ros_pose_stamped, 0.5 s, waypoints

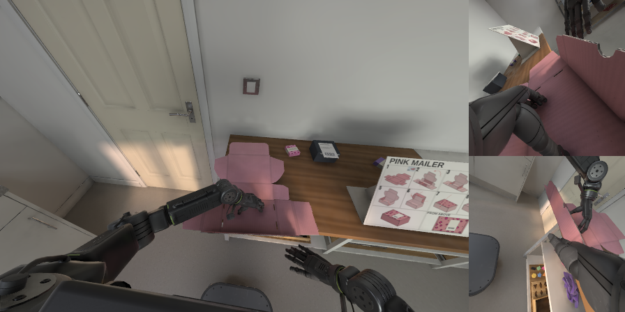R 231 -226 887, -7 -8 -99, 63 77 -11, 24, tips 47 87 62, 22 120 82, 4 129 85, -15 119 85, -34 104 71. L 434 -22 872, 1 -3 -100, -26 97 -3, 81, tips 13 11 102, 18 -88 105, 3 -90 105, -10 -90 102, -23 -87 87. Base. Head 7 46. Camera 129 10 1540, 68 9 -72, 13 -99 0
right_pose: {position: {x: 0.2309, y: -0.2261, z: 0.8868}, orientation: {x: -0.337, y: -0.940, z: 0.051, w: 0.017}}
right_gripper: {position: 0.0245}
right_thumb: {thumb_x: 0.0470, thumb_y: 0.0874, thumb_z: 0.0621}
right_index: {index_x: 0.0222, index_y: 0.1201, index_z: 0.0816}
right_middle: {middle_x: 0.0036, middle_y: 0.1289, middle_z: 0.0855}
right_ring: {ring_x: -0.0146, ring_y: 0.1190, ring_z: 0.0853}
right_little: {little_x: -0.0339, little_y: 0.1042, little_z: 0.0705}
left_pose: {position: {x: 0.4337, y: -0.0224, z: 0.8725}, orientation: {x: -0.131, y: 0.991, z: -0.016, w: 0.004}}
left_gripper: {position: 0.0806}
left_thumb: {thumb_x: 0.0130, thumb_y: 0.0112, thumb_z: 0.1021}
left_index: {index_x: 0.0177, index_y: -0.0876, index_z: 0.1048}
left_middle: {middle_x: 0.0034, middle_y: -0.0900, middle_z: 0.1049}
left_ring: {ring_x: -0.0105, ring_y: -0.0901, ring_z: 0.1023}
left_little: {little_x: -0.0235, little_y: -0.0865, little_z: 0.0865}
base: {forward: 0.0000, left: 0.0000, turn_left: 0.000}
head: {pan: 0.129, tilt: 0.810}

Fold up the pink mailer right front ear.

right_pose: {position: {x: 0.3163, y: -0.2514, z: 0.9123}, orientation: {x: -0.257, y: -0.964, z: 0.057, w: 0.016}}
right_gripper: {position: 0.0244}
right_index: {index_x: 0.0222, index_y: 0.1202, index_z: 0.0816}
right_middle: {middle_x: 0.0033, middle_y: 0.1289, middle_z: 0.0857}
right_ring: {ring_x: -0.0148, ring_y: 0.1216, ring_z: 0.0817}
right_little: {little_x: -0.0341, little_y: 0.1045, little_z: 0.0706}
left_pose: {position: {x: 0.4321, y: -0.0218, z: 0.8657}, orientation: {x: -0.131, y: 0.991, z: -0.015, w: 0.000}}
left_gripper: {position: 0.0724}
left_thumb: {thumb_x: 0.0161, thumb_y: 0.0063, thumb_z: 0.1031}
left_index: {index_x: 0.0176, index_y: -0.0885, index_z: 0.1047}
left_middle: {middle_x: 0.0047, middle_y: -0.0826, middle_z: 0.1063}
left_ring: {ring_x: -0.0105, ring_y: -0.0896, ring_z: 0.1024}
left_little: {little_x: -0.0237, little_y: -0.0877, little_z: 0.0858}
base: {forward: -0.0001, left: 0.0001, turn_left: 0.000}
